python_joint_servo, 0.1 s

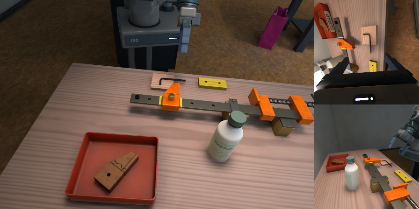R joints 21 8 39 135 -62 24 -2, 485 62 119, 49 -14 -86, -82 24 -51, 110. Torso joints 468. Camera 1030 -158 475, -65 17 -74, 20 98 5
arm.servo_j([0.358, 0.138, 0.683, 2.353, -1.082, 0.423, -0.034])
arm.gripper.move(0.110)
torso.move(0.468)

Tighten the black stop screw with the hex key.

finish()
